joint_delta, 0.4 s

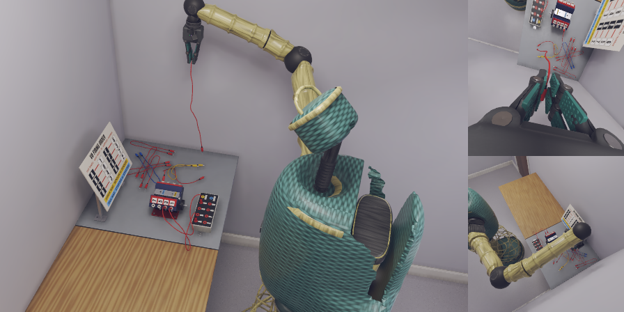R joints 134 60 63 75 107 107 -88, 741 -598 669, 1 0 -100, 98 20 1, 9. Torso joints 810. Base. Camera 56 934 1534, 21 -73 -65, -94 -34 8

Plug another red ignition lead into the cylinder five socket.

R498504499493499499491491 B500500500
